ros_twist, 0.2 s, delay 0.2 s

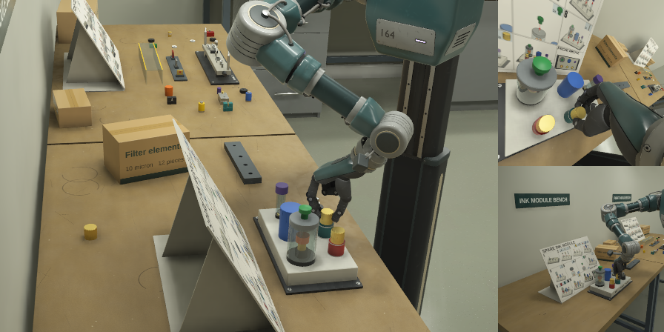R 358 22 86, 1 0 -100, 14 -99 0, 18, tips 14 30 124, 24 63 125, 7 64 126, -10 40 60, -21 39 55. Base. Camera 1503 671 803, -72 -54 -43, -61 79 5

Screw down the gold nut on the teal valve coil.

twist: {linear: {x: 0.000, y: 0.000, z: -0.002}, angular: {x: 0.03, y: 0.01, z: -2.19}}
gripper: {position: 0.003}
thumb: {thumb_x: 0.004, thumb_y: 0.020, thumb_z: -0.008}
index: {index_x: 0.000, index_y: -0.007, index_z: -0.001}
middle: {middle_x: -0.004, middle_y: -0.011, middle_z: -0.008}
ring: {ring_x: 0.000, ring_y: 0.000, ring_z: 0.000}
little: {little_x: -0.002, little_y: 0.005, little_z: -0.007}
cmd_vel: {linear: {x: 0.000, y: 0.000}, angular: {z: 0.00}}
